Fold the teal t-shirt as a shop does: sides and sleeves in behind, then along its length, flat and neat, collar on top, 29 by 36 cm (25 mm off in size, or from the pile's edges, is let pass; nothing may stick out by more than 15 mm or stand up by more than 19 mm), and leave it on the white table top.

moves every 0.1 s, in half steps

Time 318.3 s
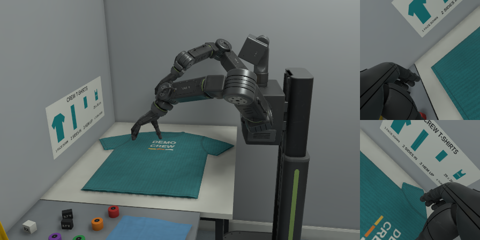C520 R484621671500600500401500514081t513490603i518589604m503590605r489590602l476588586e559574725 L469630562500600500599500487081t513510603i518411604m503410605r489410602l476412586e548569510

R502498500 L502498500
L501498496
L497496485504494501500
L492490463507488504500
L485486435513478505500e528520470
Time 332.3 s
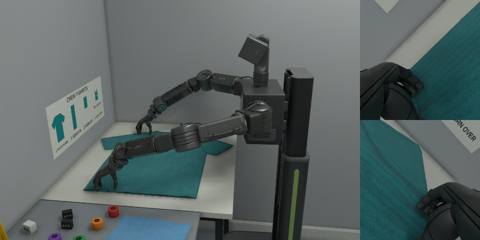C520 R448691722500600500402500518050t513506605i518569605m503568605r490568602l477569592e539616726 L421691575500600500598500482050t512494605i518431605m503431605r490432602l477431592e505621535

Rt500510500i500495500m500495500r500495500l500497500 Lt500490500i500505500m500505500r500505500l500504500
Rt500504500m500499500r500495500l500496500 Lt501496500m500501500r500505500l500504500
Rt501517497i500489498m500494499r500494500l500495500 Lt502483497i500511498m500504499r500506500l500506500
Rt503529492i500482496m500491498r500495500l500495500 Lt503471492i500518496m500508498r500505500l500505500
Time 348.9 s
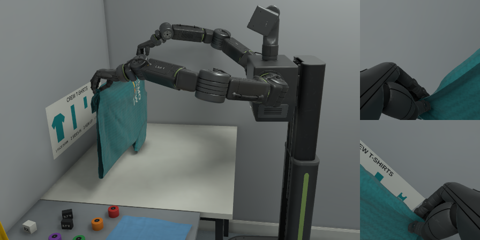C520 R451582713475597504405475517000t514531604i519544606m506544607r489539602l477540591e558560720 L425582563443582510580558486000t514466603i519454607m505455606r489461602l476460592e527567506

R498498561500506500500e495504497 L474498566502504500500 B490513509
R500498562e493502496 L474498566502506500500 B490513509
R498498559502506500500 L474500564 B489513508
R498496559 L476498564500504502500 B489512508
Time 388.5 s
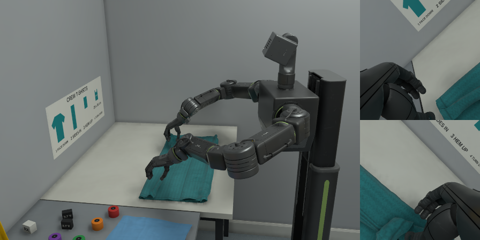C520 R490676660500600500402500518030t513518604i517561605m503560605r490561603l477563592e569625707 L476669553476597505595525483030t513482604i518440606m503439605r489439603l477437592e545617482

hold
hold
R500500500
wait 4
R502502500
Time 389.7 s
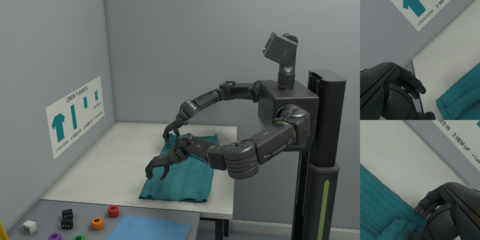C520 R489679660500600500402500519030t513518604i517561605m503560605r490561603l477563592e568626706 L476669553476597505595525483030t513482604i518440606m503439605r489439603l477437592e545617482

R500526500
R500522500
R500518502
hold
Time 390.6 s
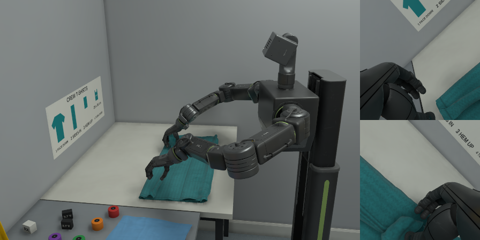C520 R488684660500600500402500518030t513518604i517561605m503560605r490561603l477563592e568628706 L476669553476597505595525483030t513482604i518440606m503439605r489439603l477437592e545617482

Rt500503500i500496500m500497500r500496500l500496500
Rt500505500i500495500m500495500r500494500l500495500
Ri500495500m500495500l500495500
Rt500504500i500494500m500495500r500494500l500495500
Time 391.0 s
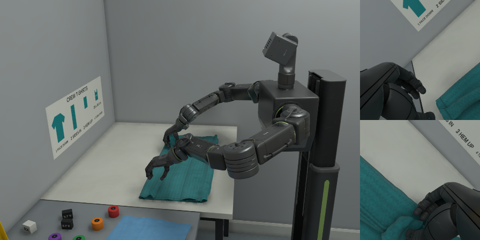C520 R488684660500600500402500518021t513522604i517556605m503556605r490555603l477558592e568628706 L476669553476597505595525483030t513482604i518440606m503439605r489439603l477437592e545617482

Rt500504500i500495500m500495500r500494500l500495500
Ri500494500m500495500r500494500l500495500
Rt499504500i500494500m500495500r500494499l500495500
Rt499504500i500494500m500495500r500494499l500495500
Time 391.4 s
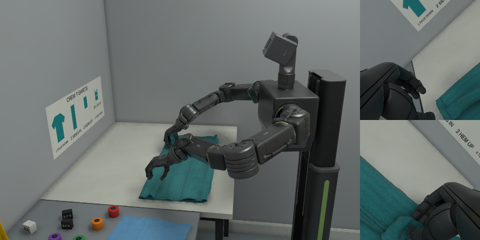C520 R488684660500600500402500518010t513526604i517549606m503550605r490548602l476552592e568628706 L476669553476597505595525483030t513482604i518440606m503439605r489439603l477437592e545617482

Rt500504500i500494500m500495500r500494500l501495500
Rt500504500i500494500m500495500l501495500
Rt500505500i500494499m500494500r500495500l500495500
Rt500505500i500494498m500494500r500495500l500495500
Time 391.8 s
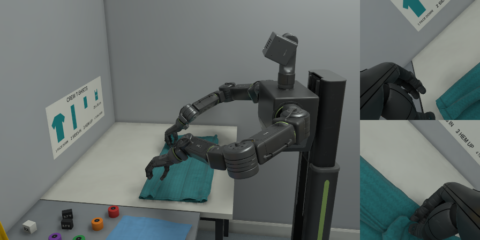C520 R488684660500600500402500518000t513530605i518543606m503544606r490542602l477545592e568628706 L476669553476597505595525483030t513482604i518440606m503439605r489439603l477437592e545617482

Rt500505500m500494500r500495500l500495500
Rt500507499m500494499l500495500
Rt501510497m501496498
Rt502523491i499489496m501493496
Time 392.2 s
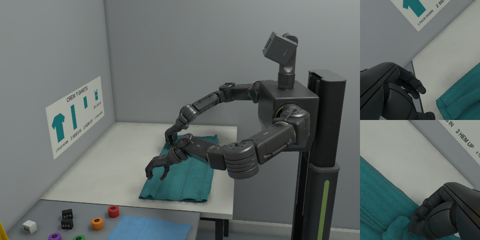C520 R488684660500600500402500518000t513531605i518543605m503542607r490538603l476540592e568628706 L476669553476597505595525483030t513482604i518440606m503439605r489439603l477437592e545617482

Rt504534482i498482491m502489493
Rt504535480i497480490m501488493
Rt504533480
Rt505532481
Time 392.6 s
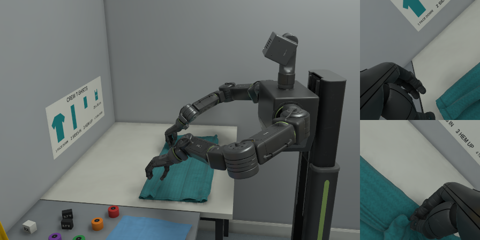C520 R488684660500600500402500518000t513536604i518544606m504539605r490538602l476540592e568628706 L476669553476597505595525483030t513482604i518440606m503439605r489439603l477437592e545617482

Ri497478489
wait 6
R503492497e498492501
R506486493
R509480488
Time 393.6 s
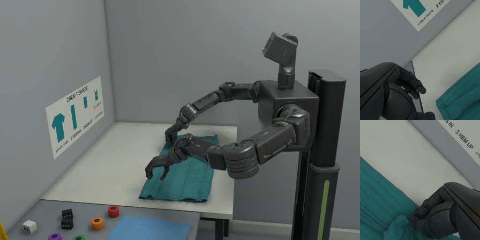C520 R489683659500600500402500518000t513536604i518544606m504539605r490538602l476540592e568627706 L476669553476597505595525483030t513482604i518440606m503439605r489439603l477437592e545617482

R514476485
R517474479500500502500
R523474475501500504500
R528478470502500509500
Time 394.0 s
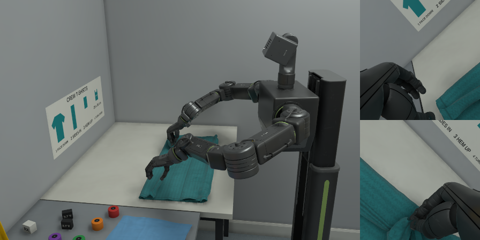C520 R491679657499600500402499518000t513536604i518544606m504539605r490538602l476540592e568626706 L476669553476597505595525483030t513482604i518440606m503439605r489439603l477437592e545617482

R532482469503500513500
R534488469503500513500
R533492473503500513500
R528496478502500511500
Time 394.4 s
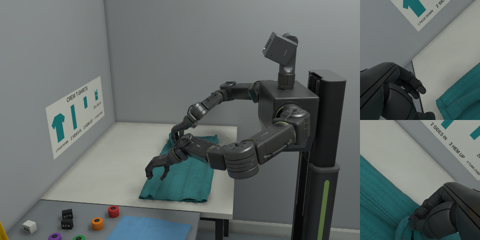C520 R496677652491600502402491518000t513536604i518544606m504539605r490538602l476540592e569627707 L476669553476597505595525483030t513482604i518440606m503439605r489439603l477437592e545617482

R523498483502500509500
hold
R508498494
hold
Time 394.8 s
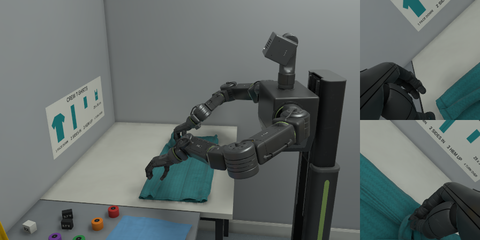C520 R498677650488599502402488518000t513536604i518544606m504539605r490538602l476540592e570628707 L476669553476597505595525483030t513482604i518440606m503439605r489439603l477437592e545617482

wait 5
R506500499500500502500
R510502500501500504500
R518506500501500506500
R522508501502500509500
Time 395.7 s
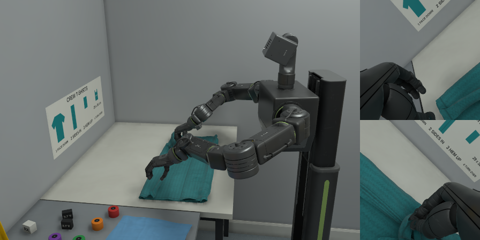C520 R499677650487599503403486518000t513536604i518544606m504539605r490538602l476540592e571628708 L476669553476597505595525483030t513482604i518440606m503439605r489439603l477437592e545617482

R526512502502500509500
R528516503503500511500
R528520503502500511500
R526522502502500511500
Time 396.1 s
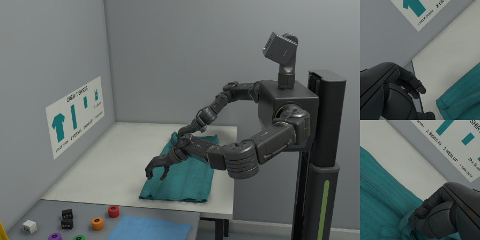C520 R503679651482598504403482518000t513536604i518544606m504539605r490538602l476540592e574629709 L476669553476597505595525483030t513482604i518440606m503439605r489439603l477437592e545617482

R522524503502500509500
R516524502502500507500
R512520501501498506500
R508516500
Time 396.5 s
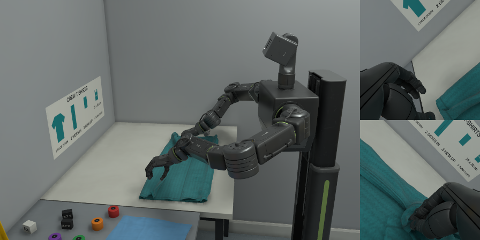C520 R506684651477597504404476518000t513536604i518544606m504539605r490538602l476540592e577630709 L476669553476597505595525483030t513482604i518440606m503439605r489439603l477437592e545617482

hold
hold
hold
hold
hold
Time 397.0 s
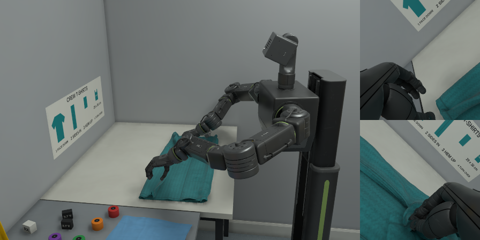C520 R506685651476597504405476517000t513536604i518544606m504539605r490538602l476540592e577630709 L476669553476597505595525483030t513482604i518440606m503439605r489439603l477437592e545617482

hold
Rt504531482i497479489r500501500
Rt502519490i498489495m500499498r499507501l498505501
Rt500497499i499505499m499509499r499519502l499515501
Rt499482501i499514500m499519501r499523501l500520500
Rt499479501i500515499m500523502r500515499
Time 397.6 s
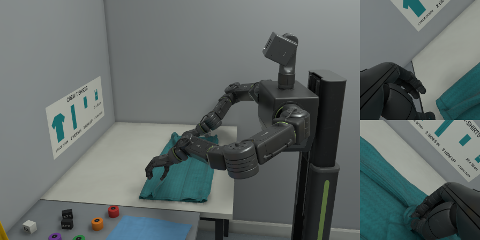C520 R506685651476597504405476517001t513534603i518549606m503546604r489553604l475552593e577630709 L476669553476597505595525483030t513482604i518440606m503439605r489439603l477437592e545617482

Rt499481501i500514499m500518501r501508498
Rt500492500i500506499m500507499l501505499
Rt500499500i500501500m500500499
hold
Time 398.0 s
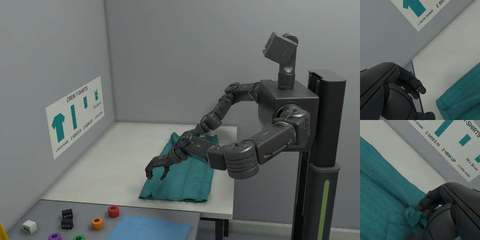C520 R506685651476597504405476517032t512517604i518561605m503561605r490561602l477562591e577630709 L476669553476597505595525483030t513482604i518440606m503439605r489439603l477437592e545617482

hold
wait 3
R506496499500502498500
R511494498501502496500
R515488499499500494500
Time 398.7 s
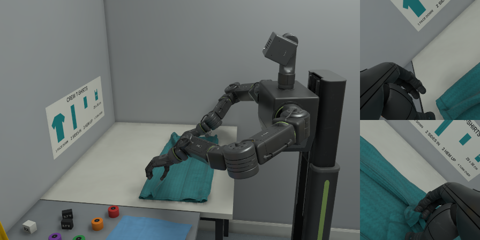C520 R507685651477597504404476518030t512518604i518561605m503561605r490561602l477563591e577630709 L476669553476597505595525483030t513482604i518440606m503439605r489439603l477437592e545617482

R518482500498500491500
R521470505497500487500
R524462510497500485500
R530454520496500481500
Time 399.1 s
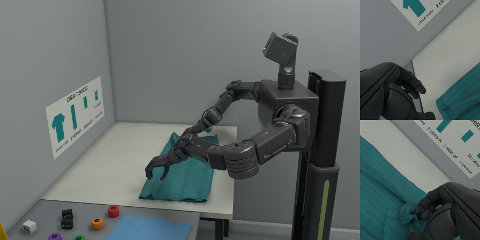C520 R510680652484599503403484518030t512518604i518561605m503561605r490561602l477563591e579627711 L476669553476597505595525483030t513482604i518440606m503439605r489439603l477437592e545617482

R534448529495500478500
R536446539495500478500
R536450548495500478500
R536458554496500483500
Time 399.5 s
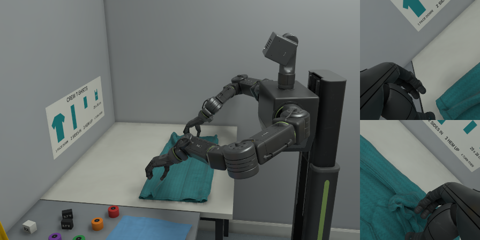C520 R515673658494600501402494518030t512518604i518561605m503561605r490561602l477563591e586620714 L476669553476597505595525483030t513482604i518440606m503439605r489439603l477437592e545617482

R533466557
R530476555499500494500
R524484545
R515492530
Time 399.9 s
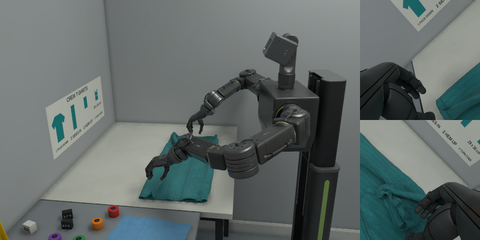C520 R520669667500600500402500518030t512518604i518561605m503561605r490561602l477563591e596613716 L476669553476597505595525483030t513482604i518440606m503439605r489439603l477437592e545617482

hold
hold
hold
hold
R497500497500502500500t500504500i500496500m500498500r500497500l500496500
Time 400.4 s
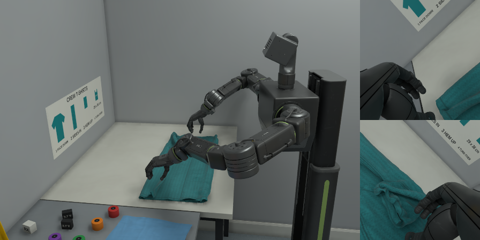C520 R521668669500600500402500518030t512518604i518561605m503561605r490561602l477562591e598612716 L476669553476597505595525483030t513482604i518440606m503439605r489439603l477437592e545617482

R487504495500506500500t500505500i500495500m500496500r500495500l500495500
R477510494500512500500
R467516492500516500500t501504499m500499500
R461522491500522500500t501513496i500493498m500497499
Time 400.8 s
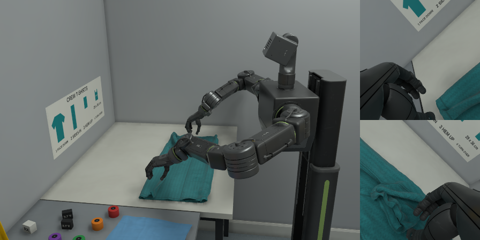C520 R517670668500600500403500525020t513524604i518556605m503557605r490556602l476558591e594614716 L476669553476597505595525483030t513482604i518440606m503439605r489439603l477437592e545617482

R457528490500526500500t500501499i500498499m500500501
R459532490500528500500t501508498i500495499m500498500e432534484
R463536491501528502500t499493502i500503501m500500501e438532483
R469540493501520502500t500501500i500499500m500499499e448528483
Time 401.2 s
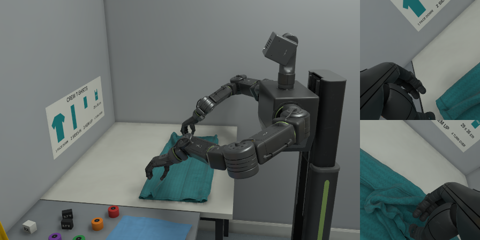C520 R510676666500600500408500539014t513528603i518553605m503556605r490556602l477558591e584620714 L476669553476597505595525483030t513482604i518440606m503439605r489439603l477437592e545617482

R477546494t499494502i500504501m500500501
R482546496500506500500t500496501m500500501
R486542497m500500501
R493536496
